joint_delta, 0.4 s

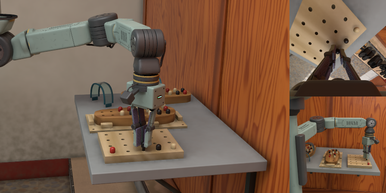R joints 8 103 92 75 77 91 53, 646 -440 51, 0 0 -100, 69 -72 0, 11. Torso joints 585. Camera 483 -1427 465, 15 95 -29, 99 -15 3

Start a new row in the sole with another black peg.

R421537459591467523479489
